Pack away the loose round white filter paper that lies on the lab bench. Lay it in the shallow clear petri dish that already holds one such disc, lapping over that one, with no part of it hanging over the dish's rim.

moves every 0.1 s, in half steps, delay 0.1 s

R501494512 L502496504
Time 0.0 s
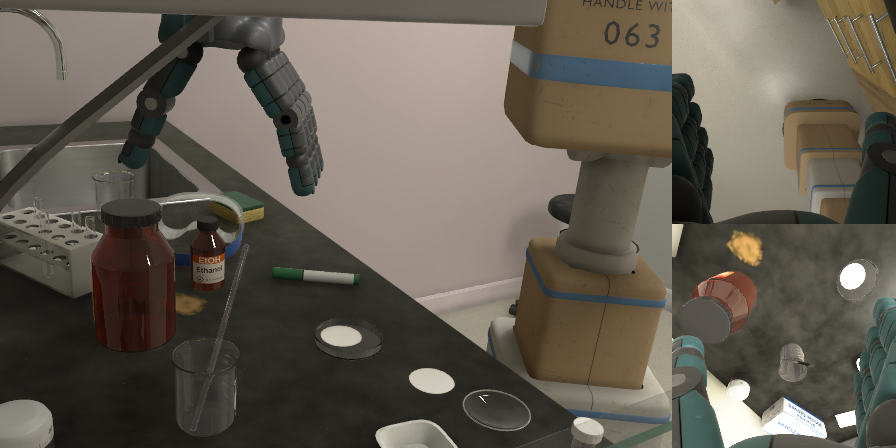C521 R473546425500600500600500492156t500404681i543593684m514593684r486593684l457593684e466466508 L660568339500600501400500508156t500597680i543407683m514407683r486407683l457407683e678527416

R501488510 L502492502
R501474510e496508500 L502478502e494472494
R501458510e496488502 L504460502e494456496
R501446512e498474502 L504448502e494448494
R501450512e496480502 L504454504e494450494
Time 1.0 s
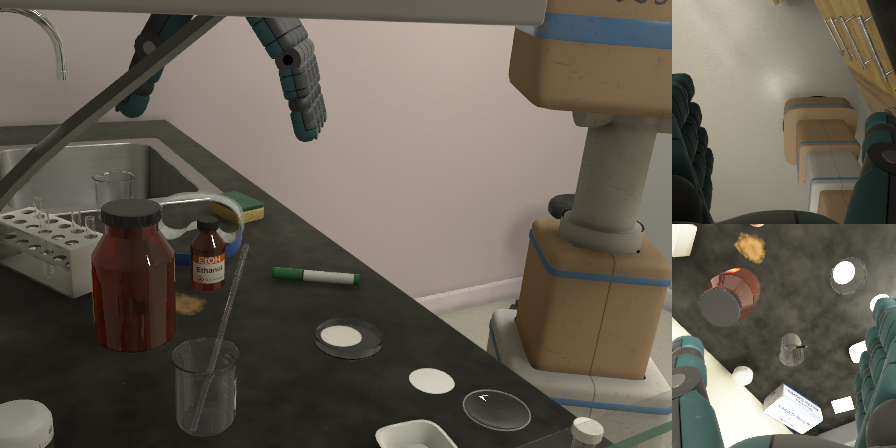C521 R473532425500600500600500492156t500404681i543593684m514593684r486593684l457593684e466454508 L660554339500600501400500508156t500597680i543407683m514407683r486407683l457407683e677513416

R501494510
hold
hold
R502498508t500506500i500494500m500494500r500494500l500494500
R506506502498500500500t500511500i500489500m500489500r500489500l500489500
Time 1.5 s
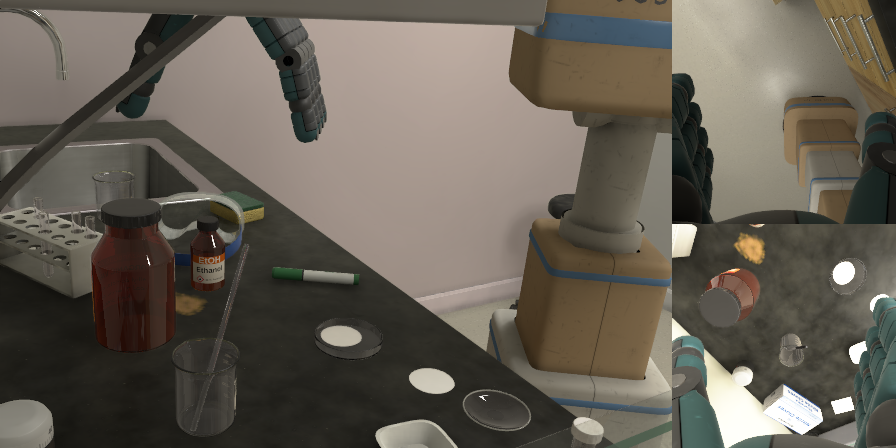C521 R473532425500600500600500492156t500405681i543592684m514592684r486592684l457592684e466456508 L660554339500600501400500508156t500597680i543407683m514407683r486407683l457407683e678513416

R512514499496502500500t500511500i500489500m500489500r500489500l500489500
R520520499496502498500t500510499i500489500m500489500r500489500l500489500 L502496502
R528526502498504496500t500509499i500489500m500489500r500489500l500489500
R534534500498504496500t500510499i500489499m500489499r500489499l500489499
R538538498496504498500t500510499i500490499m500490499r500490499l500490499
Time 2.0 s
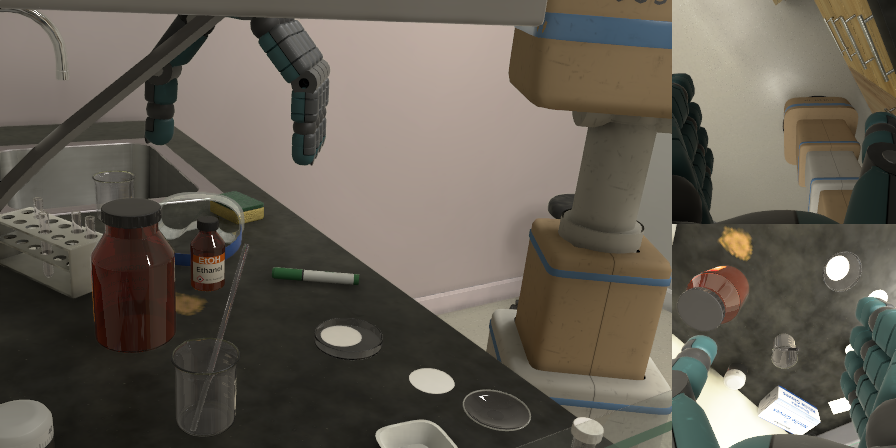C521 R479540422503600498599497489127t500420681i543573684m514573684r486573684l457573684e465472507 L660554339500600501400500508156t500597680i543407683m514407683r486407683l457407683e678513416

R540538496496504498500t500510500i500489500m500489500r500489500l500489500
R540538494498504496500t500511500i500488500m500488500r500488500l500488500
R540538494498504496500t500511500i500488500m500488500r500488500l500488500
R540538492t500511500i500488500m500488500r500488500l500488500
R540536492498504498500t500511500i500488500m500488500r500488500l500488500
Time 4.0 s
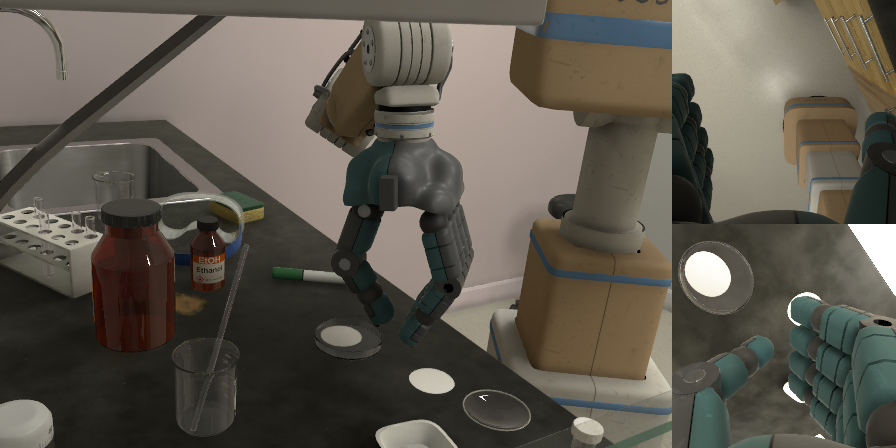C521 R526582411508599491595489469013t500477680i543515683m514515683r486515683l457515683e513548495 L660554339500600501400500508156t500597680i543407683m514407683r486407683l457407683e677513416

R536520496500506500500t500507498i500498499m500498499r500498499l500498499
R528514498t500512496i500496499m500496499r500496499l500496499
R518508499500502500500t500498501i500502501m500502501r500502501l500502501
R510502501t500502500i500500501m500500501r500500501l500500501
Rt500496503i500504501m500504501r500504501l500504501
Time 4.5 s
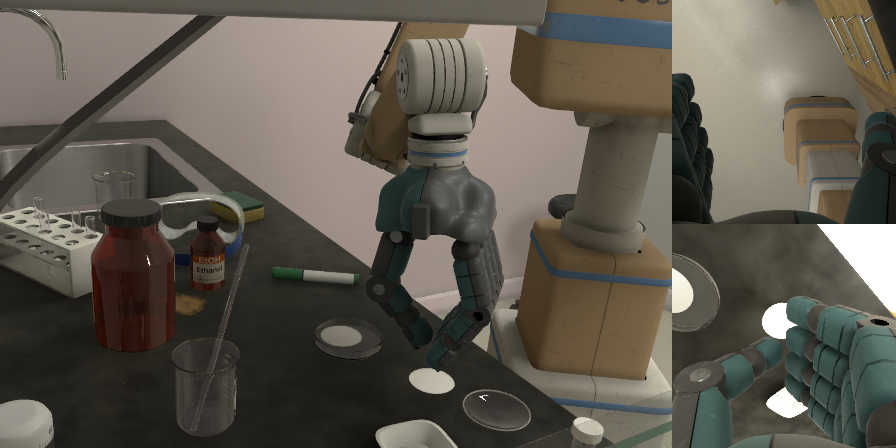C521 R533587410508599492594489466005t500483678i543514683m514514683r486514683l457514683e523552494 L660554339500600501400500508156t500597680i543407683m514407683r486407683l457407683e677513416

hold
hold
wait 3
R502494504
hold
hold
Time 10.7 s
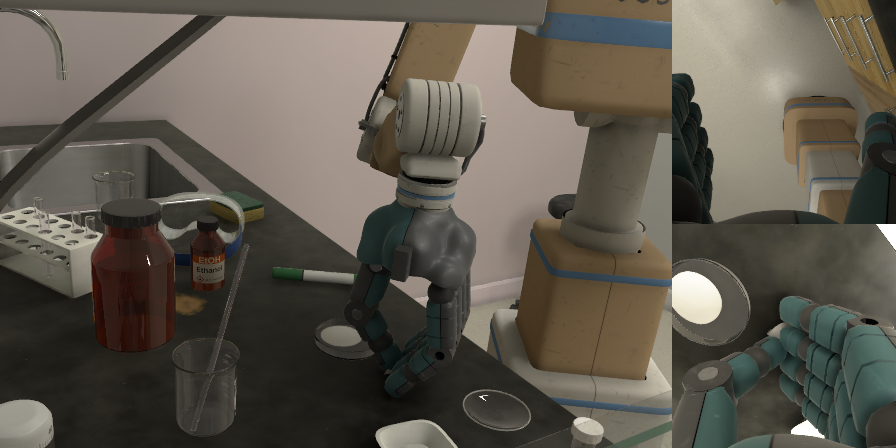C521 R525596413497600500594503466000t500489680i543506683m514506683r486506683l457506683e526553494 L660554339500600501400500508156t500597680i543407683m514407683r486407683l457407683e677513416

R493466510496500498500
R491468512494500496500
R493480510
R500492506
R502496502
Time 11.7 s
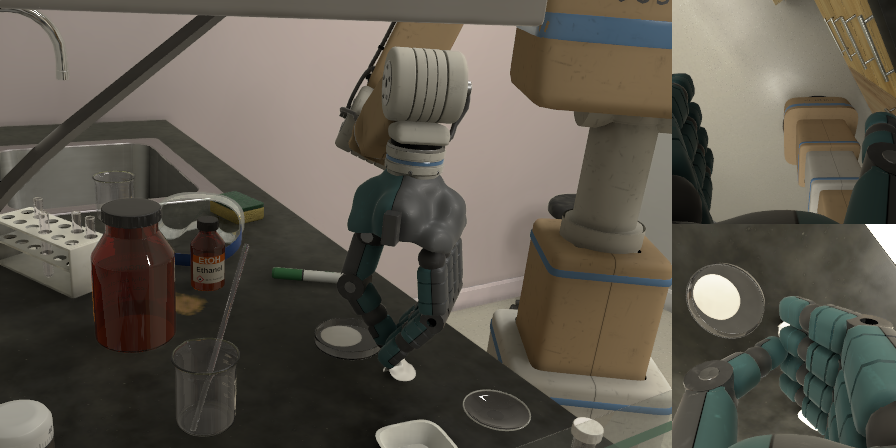C521 R522589417499600497594500466000t500489680i543507684m514507684r486507684l457507684e517550498 L660554339500600501400500508156t500597680i543407683m514407683r486407683l457407683e677513416

R455486552502500498500t500501500i500499500m500499500r500499500l500499500
R451502555i500500499m500500499r500500499l500500499
R457518550502500498500
R474528531
R493526512502500500500t500502499i500499500m500499500r500499500l500499500
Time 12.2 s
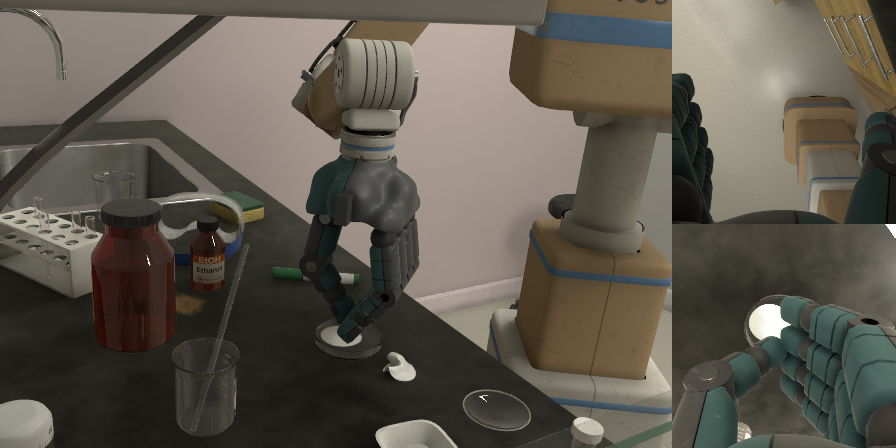C521 R510591429500600499594499466000t500489680i543507683m514507683r486507683l457507683e503542511 L660554339500600501400500508156t500597680i543407683m514407683r486407683l457407683e677513416

R502514502
Rt500502499
R502496502
hold
hold
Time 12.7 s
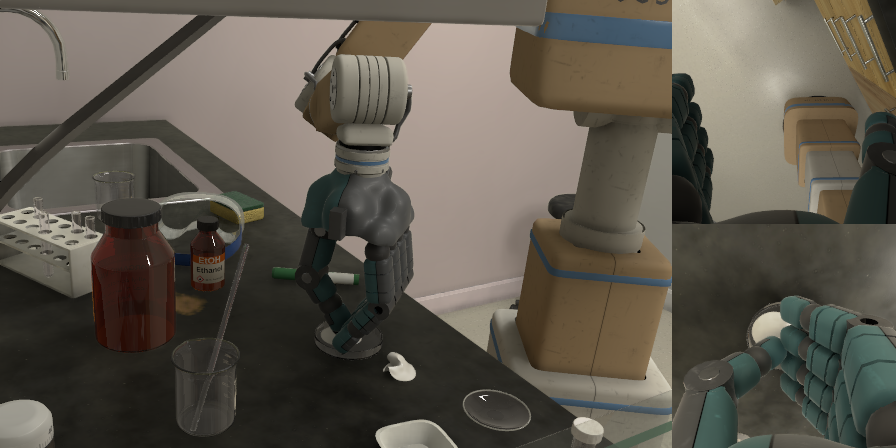C521 R511594429500600500594500466000t500489680i543507684m514507684r486507684l457507684e504543511 L660554339500600501400500508156t500597680i543407683m514407683r486407683l457407683e677513416

hold
hold
hold
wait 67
R504484498t500501500
R511470491t500498500i500502500m500502500r500502500l500502500
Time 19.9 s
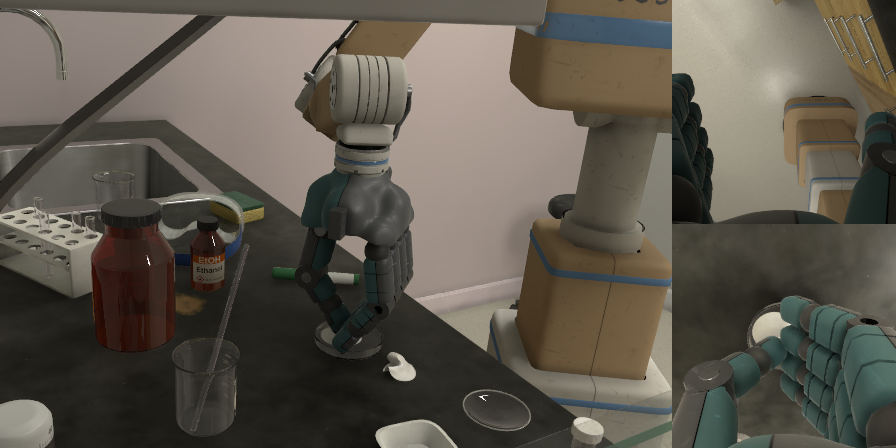C521 R511593429500600500594500466000t500489680i543507684m514507684r486507684l457507684e504543511 L660554339500600501400500508156t500597680i543407683m514407683r486407683l457407683e677513416

R528466473500500502500t500495500i500505500m500505500r500505500l500505500
R545472456t500494500i500506500m500506500r500506500l500506500
R553482449498500500500
R551490449494500496500
R538496462492500496500
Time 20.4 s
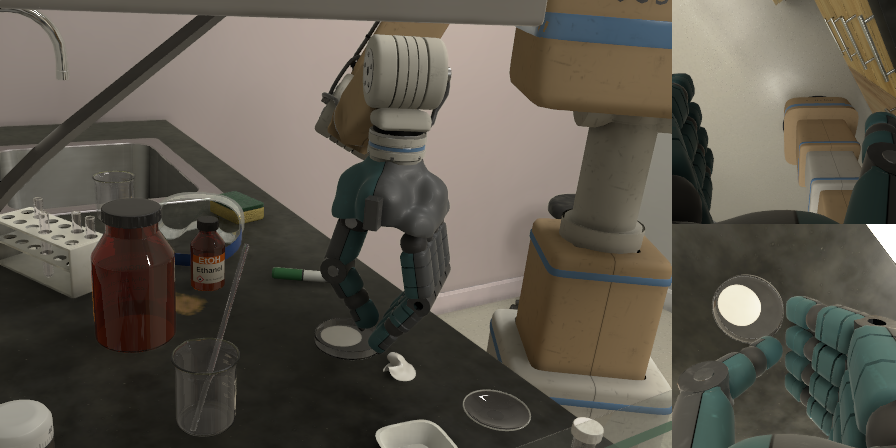C521 R521587417501600498594499466004t500484680i543513684m514513684r486513684l457513684e515549498 L660554338500600501400500508156t500597680i543407683m514407683r486407683l457407683e677513416

R525498475
R515498491
R506498498498500500500
hold
hold
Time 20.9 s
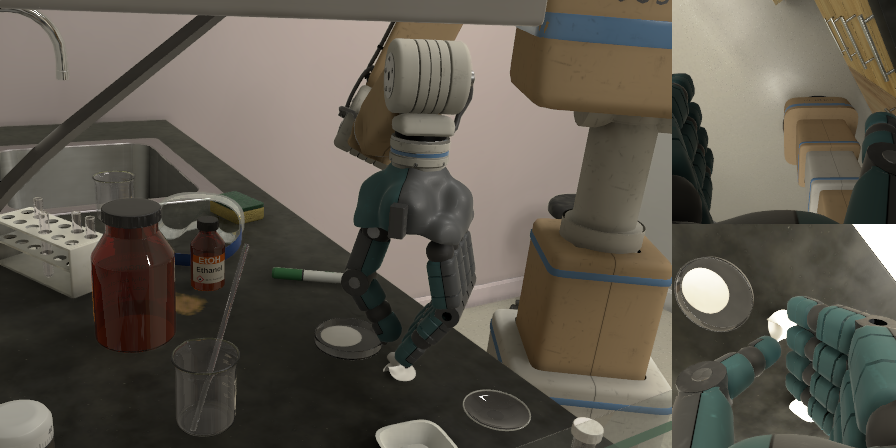C521 R525587414502600495594497466005t500483680i543513684m514513684r486513684l457513684e519551495 L660554339500600501400500508156t500597680i543407683m514407683r486407683l457407683e677513416

hold
R502506502
R502516502502500502500
R504526502506500504500
R504530500506500506500
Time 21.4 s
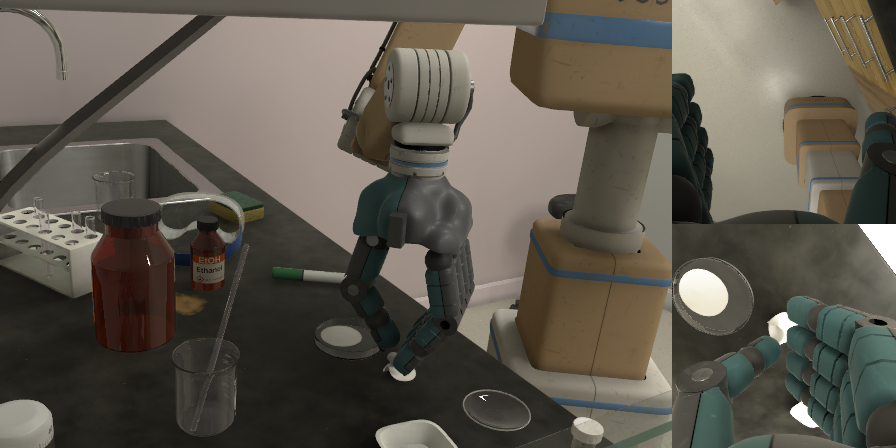C521 R525591414500600497594499466005t500483680i543513684m514513684r486513684l457513684e522552495 L660554339500600501400500508156t500597680i543407683m514407683r486407683l457407683e677513416

R502528502506500506500
R502522502506500504500
R502512502
R502506502
R500506502m500501500r500501500l500501500
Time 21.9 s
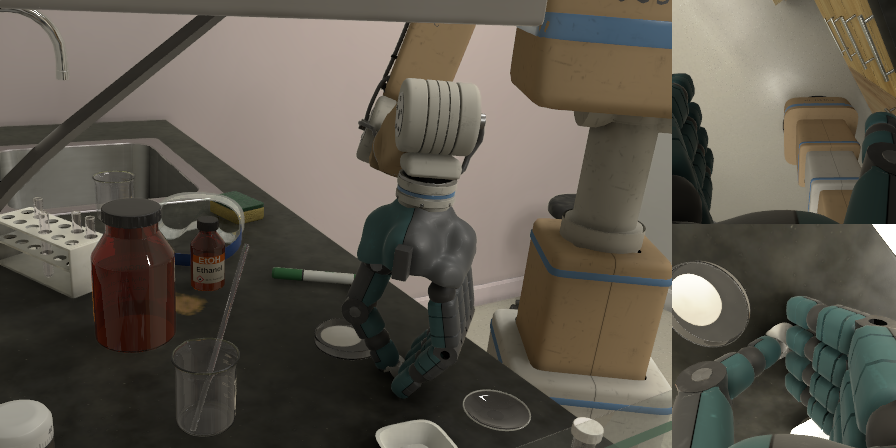C521 R525597414497600501594503466004t500483680i543513683m514513683r486513683l457513683e527553494 L660554339500600501400500508156t500597680i543407683m514407683r486407683l457407683e677513416

hold
R500504502
Ri500502501m500502501r500502501l500502501
R500502502i500501501
hold
Rt500501501m500502501r500502501l500502501
hold
Rm500503501r500503501l500503501
Ri500501500
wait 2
R500504502498500498500t500499500
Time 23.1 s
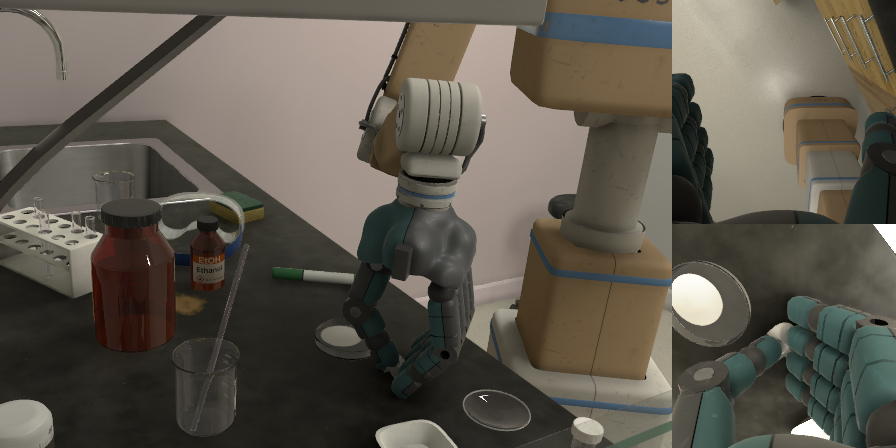C521 R525596414497600501594503466004t500484681i543514684m514514684r486514684l457514684e527554493 L660554339500600501400500508156t500597680i543407683m514407683r486407683l457407683e677513416

hold
Rl500501500
Rt500499500r500501500l500501500
Rl500500501
Rl500500501
R502502502498500498500t500499500l500500501
Rl500500501
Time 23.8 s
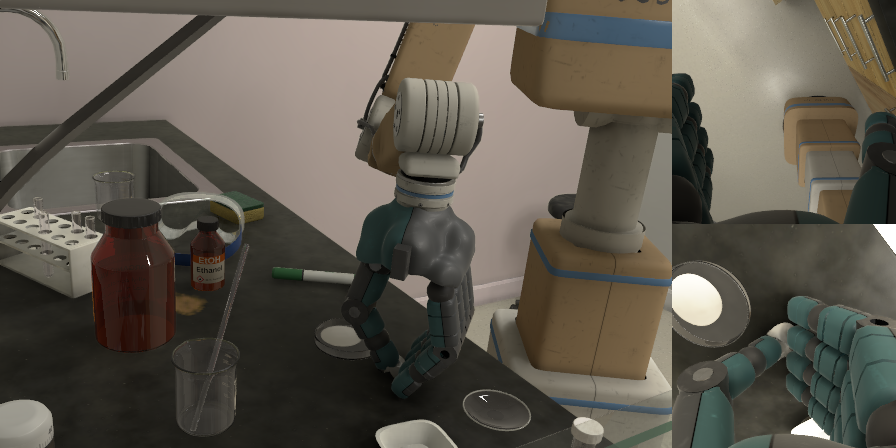C521 R525597414498600500594502466005t500483680i543514683m514514683r486514683l457514683e526553494 L660554339500600501400500508156t500597680i543407683m514407683r486407683l457407683e677513416

R500502502500500498500t500499500r500501500l500500501
Rr500500501l500499500
Rr500500501l500499500
Rr500500501l500499500
Rr500501500l500501500
R500504504498500498500r500501500l500501500
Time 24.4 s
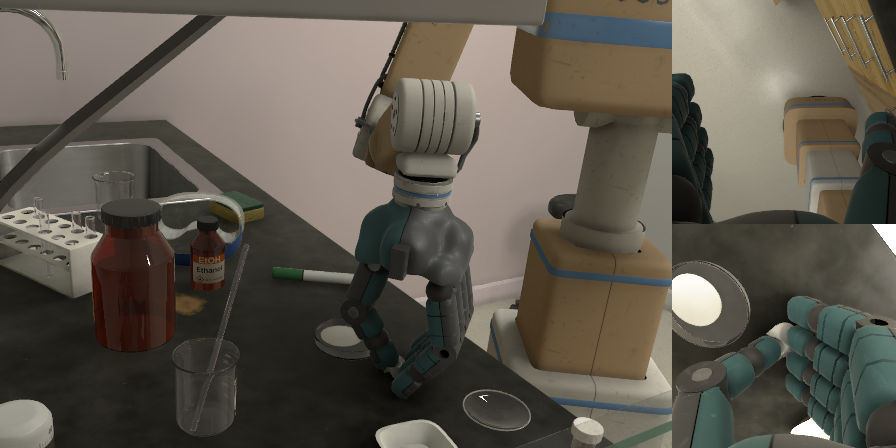C521 R525597414499600500594501466005t500483680i543514684m514514684r486514684l457514684e525553494 L660554339500600501400500508156t500597680i543407683m514407683r486407683l457407683e677513416

Rr500501500l500501500
R500502504498502498500r500500501l500499500
Rr500499500l500499500
Rt500498501
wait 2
R502504502500500502500
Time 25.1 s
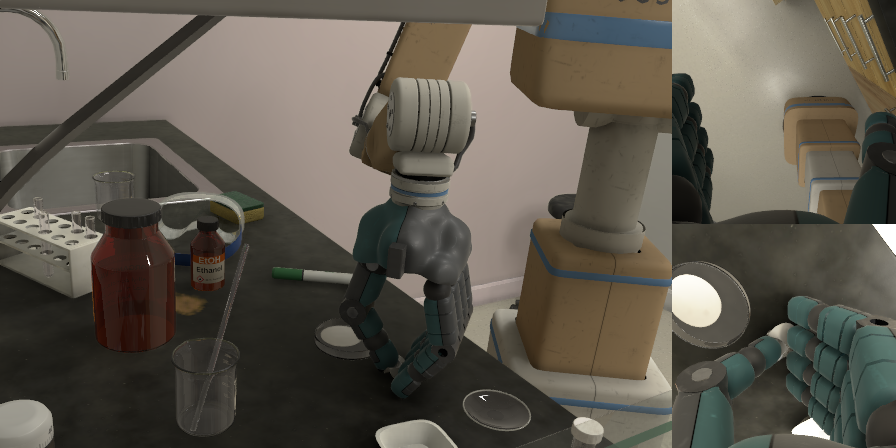C521 R525597414500600499594500466005t500483680i543514684m514514684r486514684l457514684e524553495 L660554339500600501400500508156t500597680i543407683m514407683r486407683l457407683e677513416

hold
hold
R500504502500500500500t500498501
hold
hold
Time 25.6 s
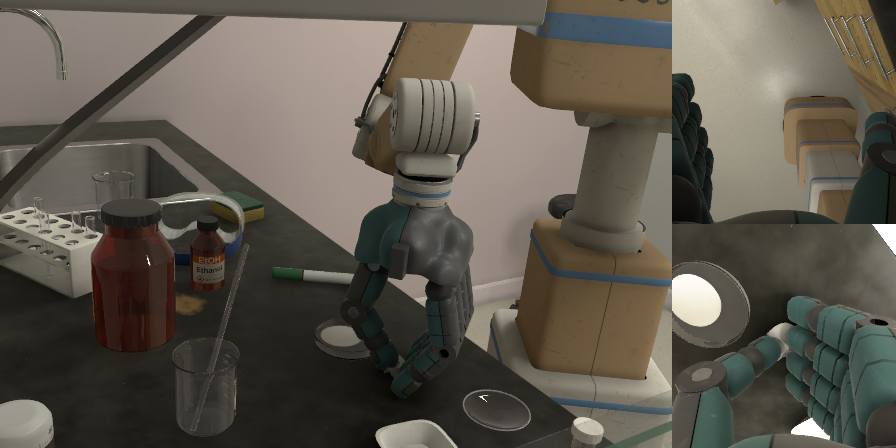C521 R525597414499600500594501466005t500483680i543514683m514514683r486514683l457514683e525553494 L660554339500600501400500508156t500597680i543407683m514407683r486407683l457407683e677513416

Rt500504501i500495500m500496500r500495500l500495500
Rm500495500
Rt500505500i500495500m500495500r500495500l500495500
Rt500505500i500495500m500495500r500495500l500495500
R504504502t500506500i500495500m500495500r500495500l500495500
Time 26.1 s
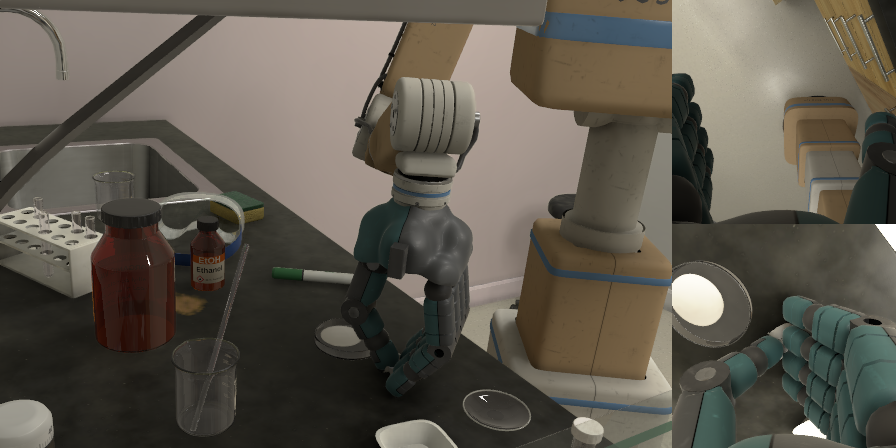C521 R524596414498600500594502466000t500486681i543509684m514509684r486509684l457509684e525553494 L660554339500600501400500508156t500597680i543407683m514407683r486407683l457407683e677513416

Ri500495500m500495500r500495500l500495500
Rt500504498i500498499m500498499r500498499l500498499
Rt500510496i500496498m500496498r500496498l500496498
R504504502t500514494i500494497m500494497r500494497l500494497
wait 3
R504490504
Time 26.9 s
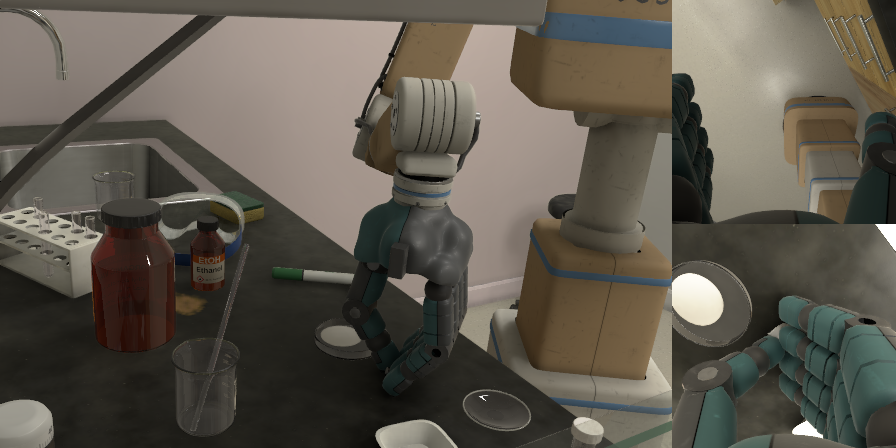C521 R525596414498600500594502466000t500487681i543506684m514506684r486506684l457506684e525553494 L660554339500600501400500508156t500597680i543407683m514407683r486407683l457407683e677513416

R502478506
R495472510
R491472512
R493482510
R500492504
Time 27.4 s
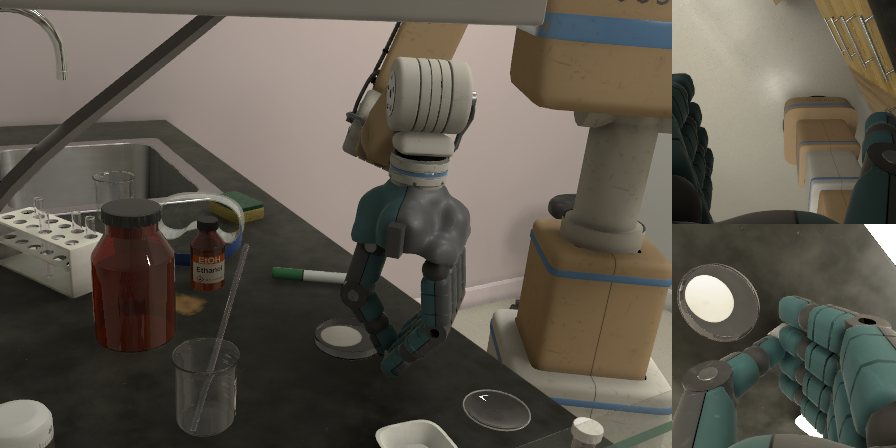C521 R524591415499600499594501466000t500487681i543506684m514506684r486506684l457506684e521552495 L660554339500600501400500508156t500597680i543407683m514407683r486407683l457407683e677513416

hold
hold
hold
R493492510498500500500
R483486521
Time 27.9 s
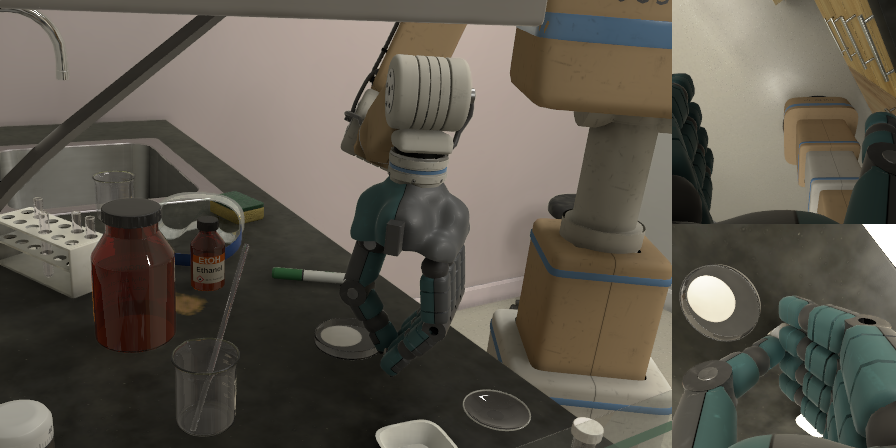C521 R523591416499600499594501466000t500487681i543506684m514506684r486506684l457506684e520551496 L660554339500600501400500508156t500597680i543407683m514407683r486407683l457407683e677513416

R468486536
R455488548
R449498555502500498500
R453506549
R470516532
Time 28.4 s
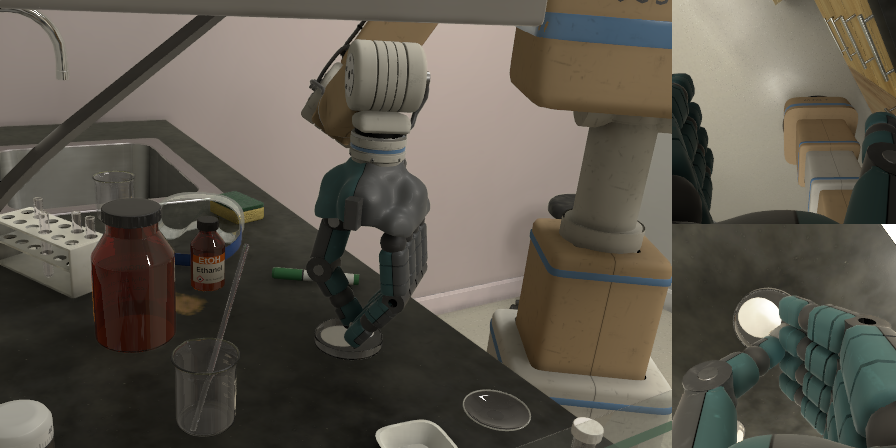C521 R513590426500600499594500466000t500487681i543506684m514506684r486506684l457506684e507545506 L660554339500600501400500508156t500597680i543407683m514407683r486407683l457407683e677513416

R489520513
R500512504
hold
hold
hold
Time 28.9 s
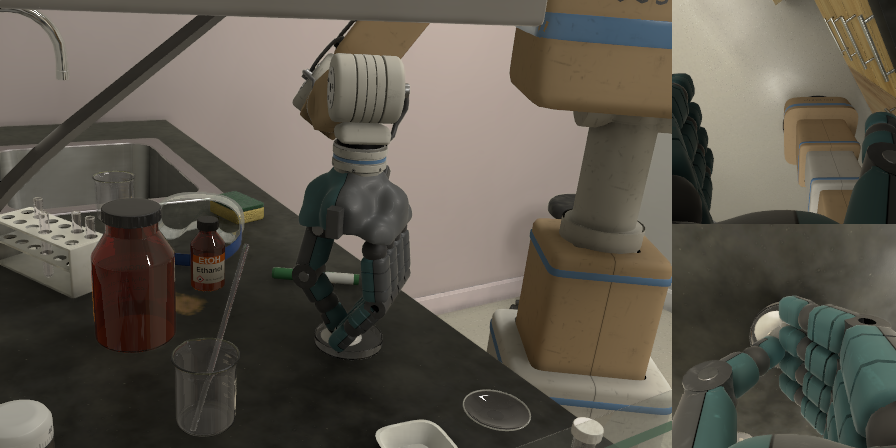C521 R510593429500600500594500466000t500487681i543506684m514506684r486506684l457506684e503543512 L660554339500600501400500508156t500597680i543407683m514407683r486407683l457407683e677513416

R502496502i500495498m500495498r500495498l500495498
R504498500t500504497i500503499m500503499r500503499l500503499
R506496500t500489499i500513500m500511500r500511500l500513500
R506494500t500481500i500520500m500525500r500525500l500520500
R508484500t500477501i500516500l500516500
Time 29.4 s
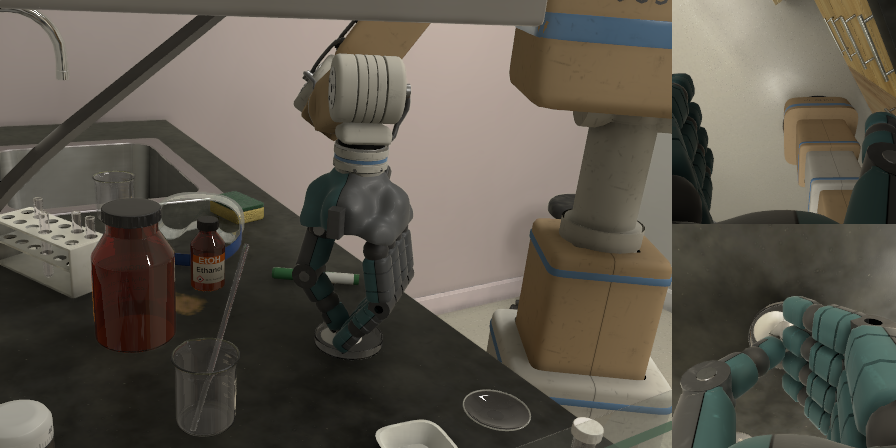C521 R510593429500600500594500466009t500482680i543516684m514516684r486516684l457516684e504543511 L660554339500600501400500508156t500597680i543407683m514407683r486407683l457407683e677513416

R510476499500500498500i500515500l500515500
R520478493i500509500m500509500r500509500l500509500
R531484488498500498500
R535490488498500498500
R529494492500500498500
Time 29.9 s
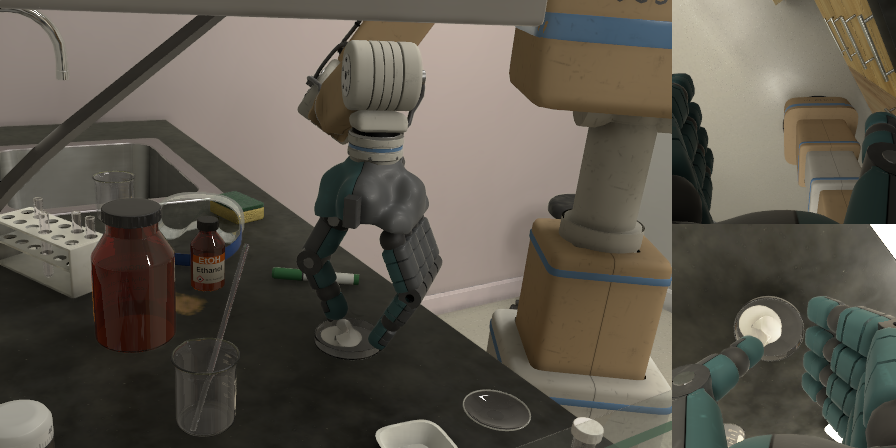C521 R516589426502600499594498466042t500465681i543533684m514533684r486533684l457533684e507546508 L660554339500600501400500508156t500597680i543407683m514407683r486407683l457407683e677513416

R516496497500500498500
hold
hold
R502504502
R502512500
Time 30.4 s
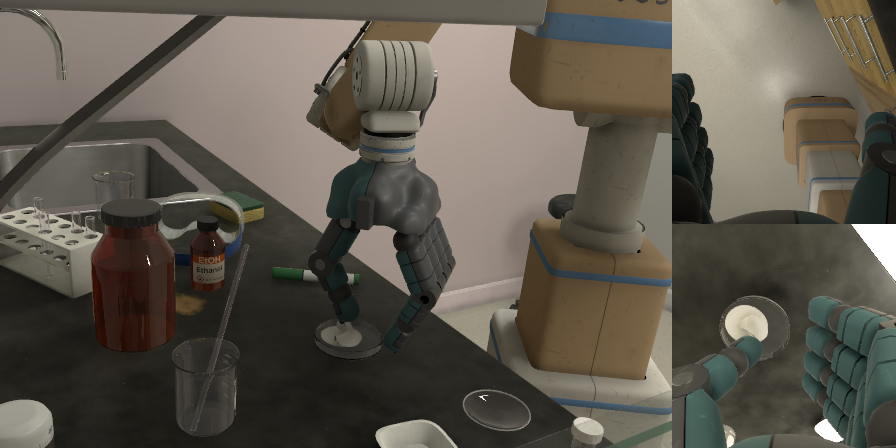C521 R518589426503600499594497466043t500465681i543533684m514533684r486533684l457533684e509546507 L660554339500600501400500508156t500597680i543407683m514407683r486407683l457407683e677513416

R502518500
R502518502
R502514502
R502508502
R500504502
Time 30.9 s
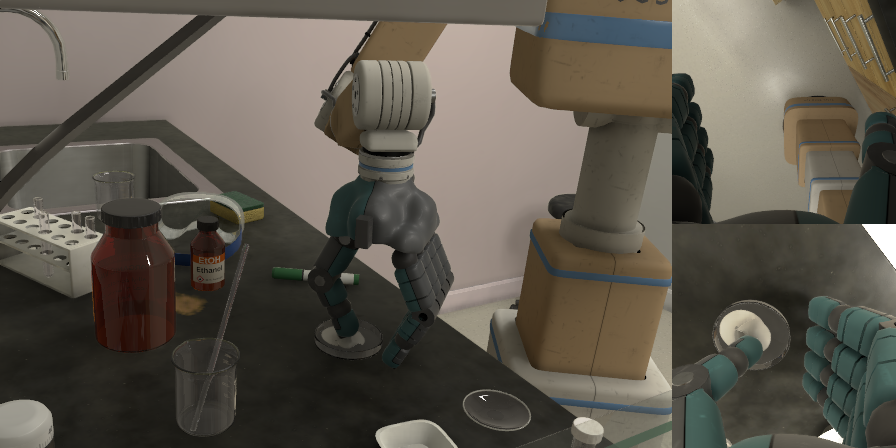C521 R518595425503600499594497466043t500465681i543533684m514533684r486533684l457533684e512548508 L660554339500600501400500508156t500597680i543407683m514407683r486407683l457407683e677513416

hold
hold
R502496502
R502494502
R502484502t500499499
R502470502
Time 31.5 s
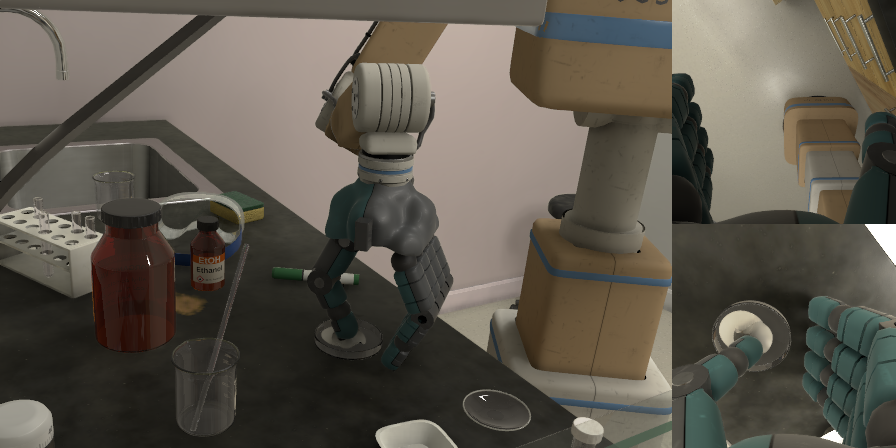C521 R518594426503600499594497466043t500464681i543533684m514533684r486533684l457533684e512548508 L660554339500600501400500508156t500597680i543407683m514407683r486407683l457407683e677513416

R502448502
R502432502
R502424502498500498500
R502426502498500496500t500500501
R500442502498500498500
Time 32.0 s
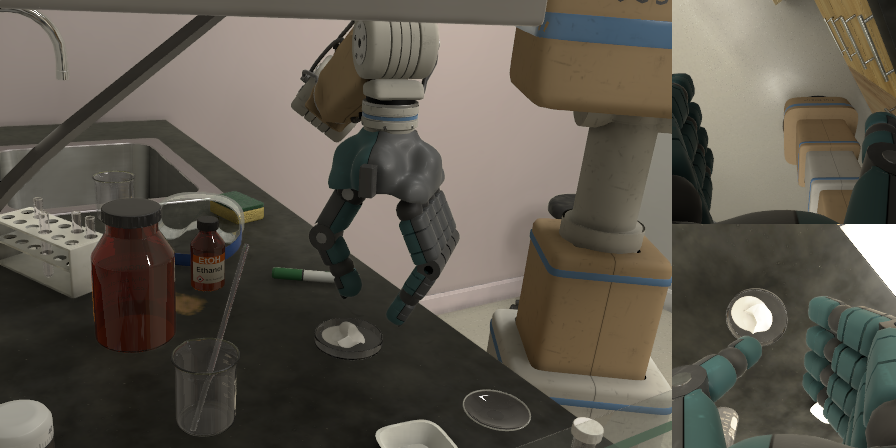C521 R518577426504600497594496466043t500464680i543533684m514533684r486533684l457533684e500540504 L660554339500600501400500508156t500597680i543407683m514407683r486407683l457407683e677513416

R500462502498500498500
R502480504
hold
hold
hold
R502502506
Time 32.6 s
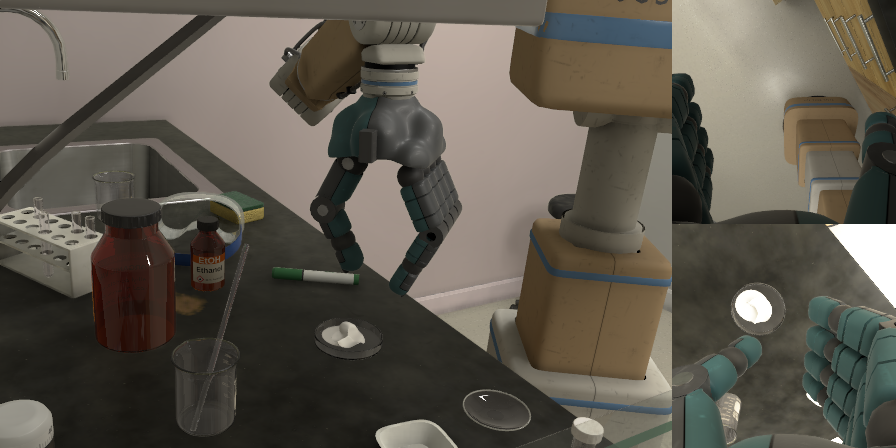C521 R518572426505600497594494466043t500464681i543533684m514533684r486533684l457533684e495537503 L660554339500600501400500508156t500597680i543407683m514407683r486407683l457407683e677513416

R499510510
R499526516
R499540518502500502500
R501554516
R501560512502500502500
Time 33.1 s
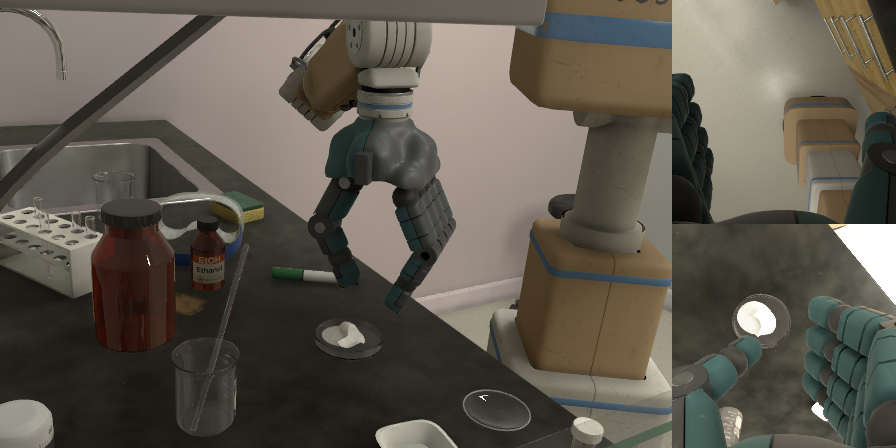C521 R518582429504600498594495466043t500464681i543533684m514533684r486533684l457533684e501541509 L660554339500600501400500508156t500597680i543407683m514407683r486407683l457407683e677513416

R502558508
R502548504500500502500
R502534504
R502518502500500502500
R502506502
